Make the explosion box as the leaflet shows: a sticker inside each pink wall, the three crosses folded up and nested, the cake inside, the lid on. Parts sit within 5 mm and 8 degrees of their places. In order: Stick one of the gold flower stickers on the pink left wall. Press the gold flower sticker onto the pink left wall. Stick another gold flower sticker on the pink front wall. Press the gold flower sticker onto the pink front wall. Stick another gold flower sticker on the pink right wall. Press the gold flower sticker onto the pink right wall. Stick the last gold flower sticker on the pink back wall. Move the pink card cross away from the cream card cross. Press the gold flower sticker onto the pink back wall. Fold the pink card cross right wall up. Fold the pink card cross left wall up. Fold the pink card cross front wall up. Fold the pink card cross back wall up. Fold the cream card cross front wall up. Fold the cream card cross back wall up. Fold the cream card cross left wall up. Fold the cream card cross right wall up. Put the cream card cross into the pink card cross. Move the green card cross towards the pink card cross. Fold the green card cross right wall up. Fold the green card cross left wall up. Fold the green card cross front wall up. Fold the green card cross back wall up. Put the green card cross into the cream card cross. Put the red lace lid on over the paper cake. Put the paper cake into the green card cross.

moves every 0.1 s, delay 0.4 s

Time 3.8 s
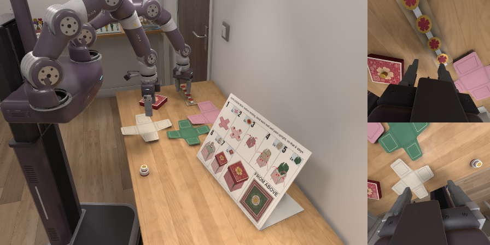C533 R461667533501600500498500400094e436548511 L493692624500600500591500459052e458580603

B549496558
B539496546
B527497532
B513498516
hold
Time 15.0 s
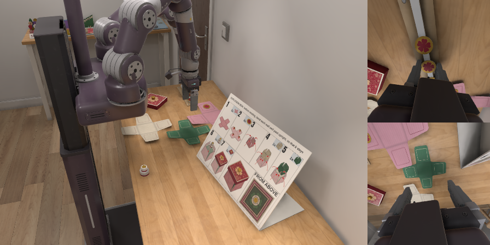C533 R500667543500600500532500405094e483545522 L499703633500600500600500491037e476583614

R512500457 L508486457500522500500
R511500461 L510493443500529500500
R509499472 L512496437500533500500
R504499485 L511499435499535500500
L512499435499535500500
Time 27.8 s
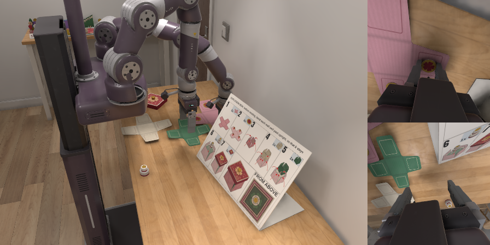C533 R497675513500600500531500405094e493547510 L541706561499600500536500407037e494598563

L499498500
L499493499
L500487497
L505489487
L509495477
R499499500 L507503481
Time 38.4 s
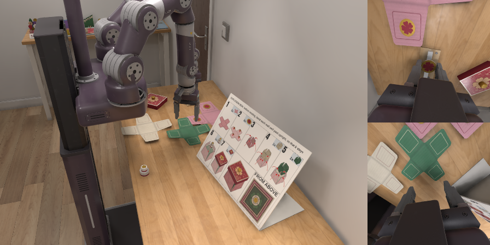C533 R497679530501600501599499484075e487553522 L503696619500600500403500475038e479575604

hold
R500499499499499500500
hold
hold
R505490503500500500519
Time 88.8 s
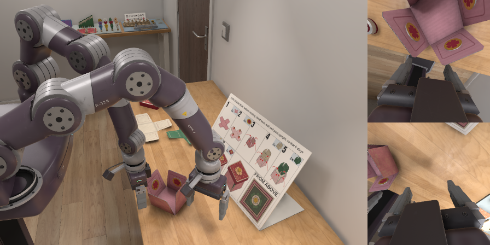C533 R510678405500600500587500450094e469564393 L456694435500600500536500407084e431573444

B468550497
B465555496
B464557496
B464557496
B465555497
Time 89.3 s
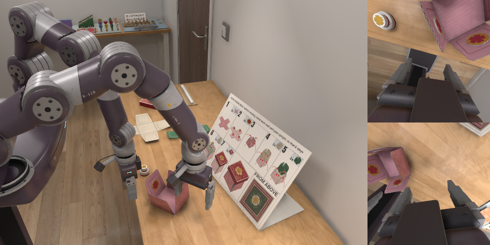C533 R499678417500600500586500450094e458563405 L445694446500600500535500407084e420572457

B468552497
B472546497
B476538497
B481529498
B488518499
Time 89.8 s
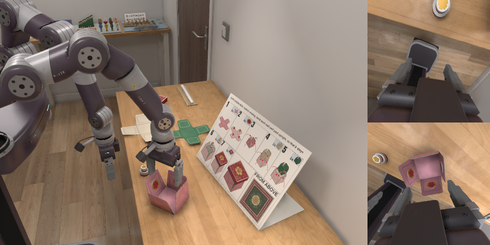C533 R476678441500600500586500448094e435564429 L423694471500600499534499406084e398573481

B495509500
B501508499
B506516499
B510528498
B513540498
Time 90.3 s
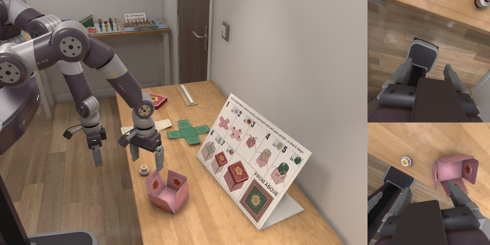C533 R461677457500600500585500448094e421564445 L408694487500600499533499406084e384573497

B516550497
L498499503 B518557497
B519561497
B520564497
B520564496
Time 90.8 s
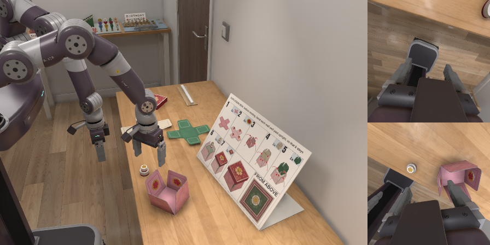C533 R464678466500600500585500447094e423564456 L411694497500600500533500406084e387573508

B520561496
B518556497
B515548498
B512539498
L498499497501500500500 B509527498
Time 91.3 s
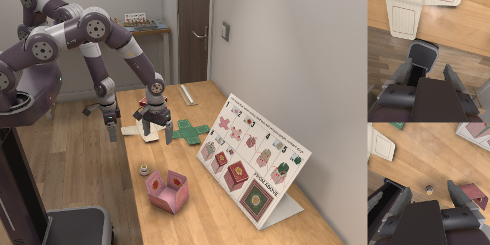C533 R469678497500600500584500446094e428564487 L417694529500600500532500405084e392573540

L499499497 B505515499
hold
hold
hold
hold
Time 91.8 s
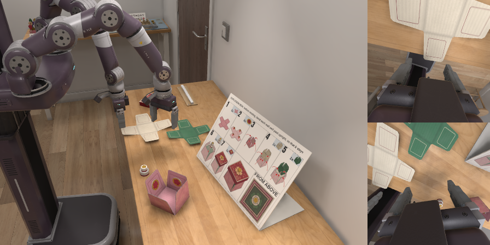C533 R474678521500600499584500446094e433564510 L421694553500600499531499405084e397573563

hold
L501508495
L503516489500499500500
L503523487500498500500
L502524489
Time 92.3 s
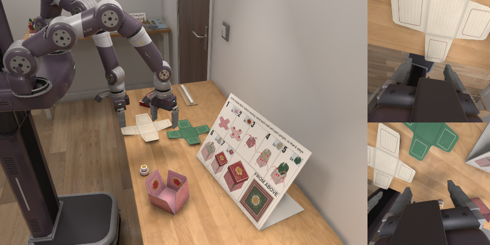C533 R474678521500600500584500446094e433564511 L422694553500600500531500405084e397573564

L501520494
L500513499
L499506500
L499501500
hold
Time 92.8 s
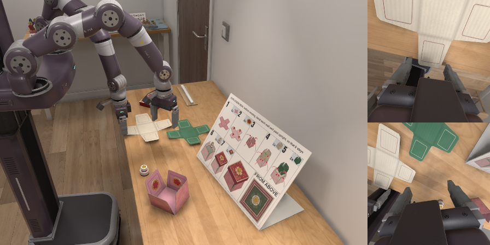C533 R474678521500600500584500446094e433564511 L423703549499600500533501406084e400581560

hold
hold
hold
L499499501
hold
hold
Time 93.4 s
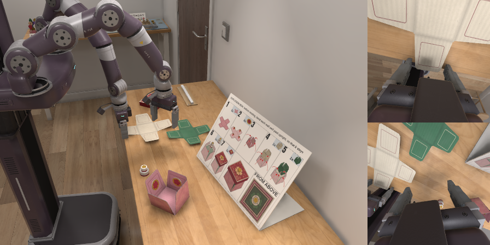C533 R474678521500600500584500446094e433564511 L423707548500600500533500406084e401585560

hold
L499500500500500500478
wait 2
L500499501
R500499493 L500492501
R501499480 L499480500500500500495
R502499470 L499467499500499500500
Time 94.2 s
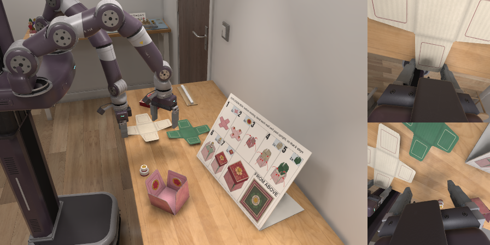C533 R474678521500600500584500446094e433564511 L423707548500600500533500406066e401585560

R502499467 L499456499500498500500
R501499474 L499460496500491500500
R500499487 L499475491500481501500
L500499489501478501500
L501522492500484500500
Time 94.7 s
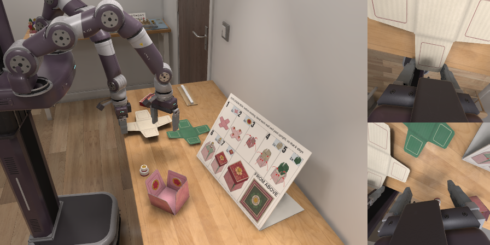C533 R475678512500600500584500446094e434563504 L424697548500600499534499406066e398574561

L500536496500492500500
L499538499
L498531500499499499500
L498521501
L498511501
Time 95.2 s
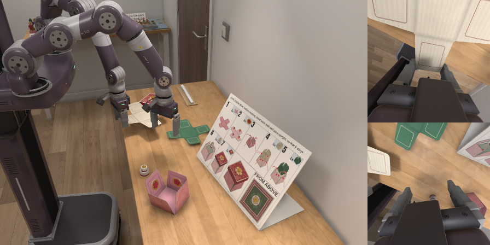C533 R475678507500600500584500446094e434563502 L424693544500600500556501417066e398573559

L499504501
hold
hold
L499499501500500500518
hold
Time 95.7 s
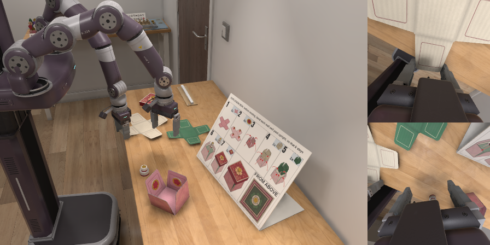C533 R475678507500600500584500446094e434563502 L424707544500600500559500419066e401585557

hold
hold
hold
hold
R488502505500509500500 L499487500
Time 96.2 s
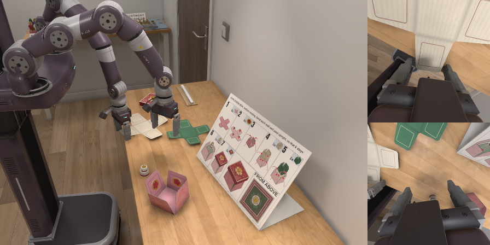C533 R475678507500600500584500446094e434563502 L424707544500600500559500419084e401585557

R476506509500519500500 L501476501500502500500
R462510514500531500500 L508471506500509500500
R452514518500539500500 L515475513500519500500
R447516520499544500500e496498509 L526484519500530500500e508494518
R446516520499545500500 L534493525500539500500
R446516520500545500500 L538498528501543500500
R446516520500545500500 L538499528501544500500
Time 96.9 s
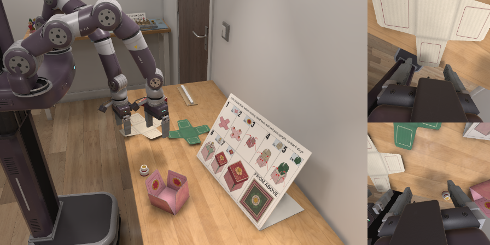C533 R464681511500600500562500422094e433561505 L426698545500600500552500414084e400579559

R446515519500545500500 L538499528500544499500
R446515519499545500500e489513532 L538499528500544499500
R447515520500545500500 L538498528501544499500
R448515519501544500500 L537498527501542499500
R458513515501536500500 L530499522501534499500
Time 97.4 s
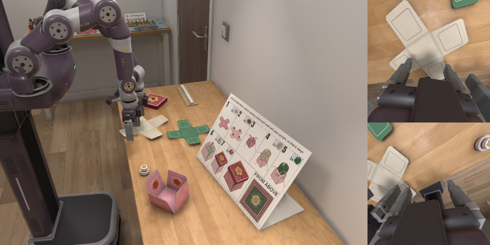C533 R437690521500600500486500401094e429562517 L444695558499600499483499401084e407579568

R470509511501525501500 L521499515500524499500
R483505506501513501500 L511499508500513499500
R492502501501505500500 L504499503
hold
hold
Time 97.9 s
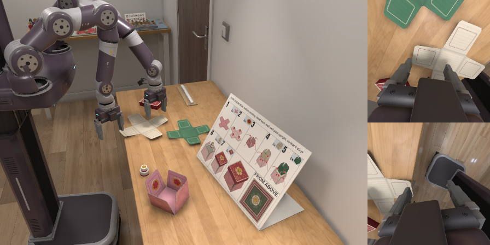C533 R412697530501600499424500435094e421570535 L461695571499600500424499435084e416585577

R500499500500500501500
hold
R500499500500500500500
hold
R499500500
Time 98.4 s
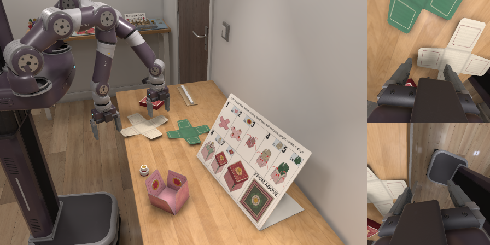C533 R409698531500600500419500441094e419572538 L464695573500600499419499441084e417587578

hold
hold
R497510503 L500513500501501500510
R495520505 L500526501
R497521505 L499530501
R501516503500501499500 L500523501500500499500
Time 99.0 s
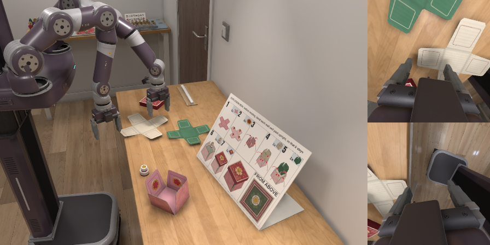C533 R409698531500600500419500441094e419572538 L464695573500600500419499441084e417587578

R501509502 L499514500
R500503501500500500500 L499507499
R502500502
R505500503
R505497503
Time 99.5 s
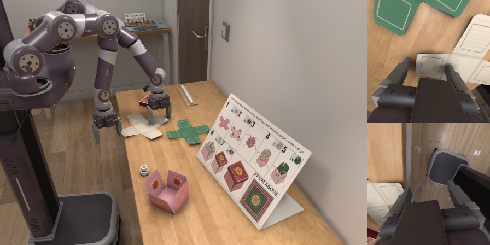C533 R409707533500600500419500442094e419580541 L464706573500600500419500442094e418596578

R504492502
R505486503
R507481505
R511477508
R515476511
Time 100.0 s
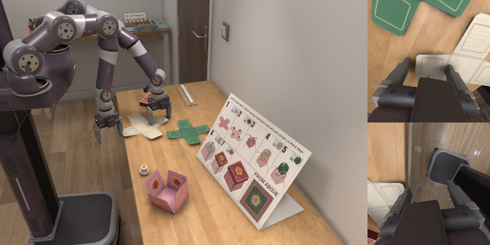C533 R410706534499600500419499441093e419579541 L464707573499600500419499442093e419597578

R520477514
R524481517
R527488520
R527495520
R526504518
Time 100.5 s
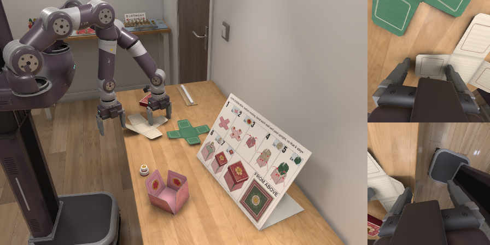C533 R415696538500600500419500441093e418570540 L464707573500600500419500442093e419598578

R523512516
R517516512
R512516509 L498500500
R509516507 L500489501
R507516505 L503478503
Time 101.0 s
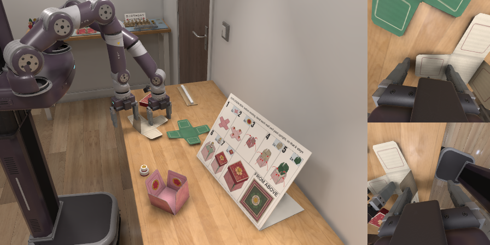C533 R429694547499600500419499441094e418566539 L464707573499600500419499442094e419597578

R505516504 L515474510
R503515503 L524480518
R502510502 L530488522
L531495522
L530498522
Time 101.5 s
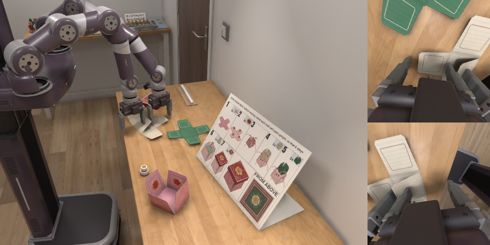C533 R435704552499600500419499441094e421578541 L467700575500600500419500442094e419592579

L528498520e514522512
Re500502499 L518499513e510513507
hold
hold
hold
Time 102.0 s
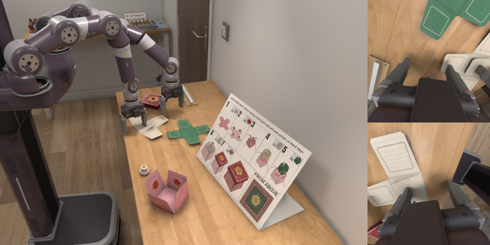C533 R435706552500600500419500441094e422580542 L481697586499600500419500442094e424599585

hold
hold
hold
hold
hold
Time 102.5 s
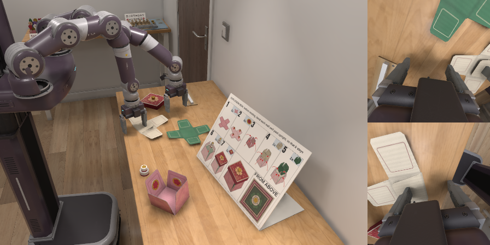C533 R435706552500600500419500441094e422580541 L484697588500600500419500442094e426602587

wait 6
R493483495
R487468490
R481464486 L498498499
R478470485
R483470488
R491470494
R503478502
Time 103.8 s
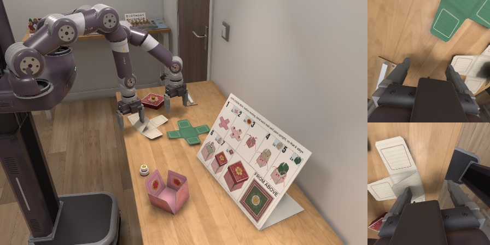C533 R432698550500600500419500441094e420574540 L484697588500600500419500442094e426602587

R512490509
R511497508
hold
hold
hold
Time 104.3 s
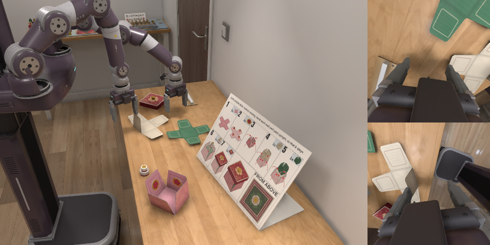C533 R428685547500600500419500441094e415559537 L484697588500600500419500442094e426601587

hold
hold
R500521500 L500505500
R500543500 L500511500500499500500
R498549498 L500515500
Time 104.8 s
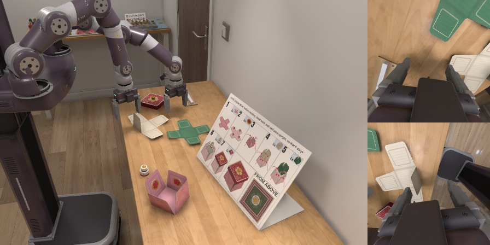C533 R431685549500600500419500441094e415560537 L484697588500600500419500442094e426601587

R495541496 L499515500
R494528496 L497514499
R494517496 L495512498
R497509498 L496507497
R499505499
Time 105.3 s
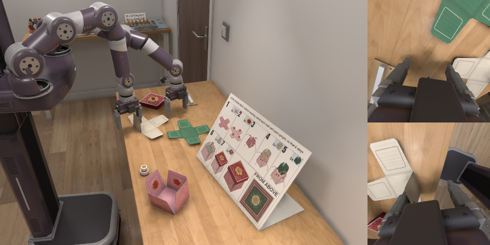C533 R431701549499600500419499441094e419572540 L485702588500600500419500441094e426606587

Re502503500 L496500497e506490499
R499501499 L494499496
L494496496
L495491497
L493486496
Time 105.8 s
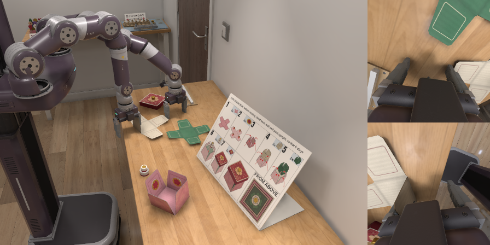C533 R429708548500600500419500441094e421581541 L483707587500600500419500441094e426610587

L491482494
L488478491
L483476489
L479478485
L475482483
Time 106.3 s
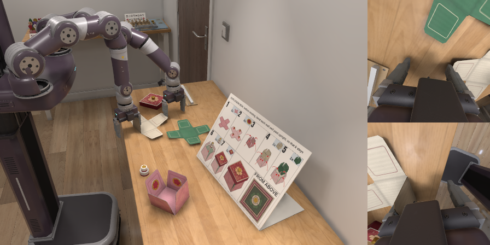C533 R429708548500600500419500442093e421581541 L481703586501600500419501441093e427602586

L471489480
L471494480
L473504481
L476512483
L481516487
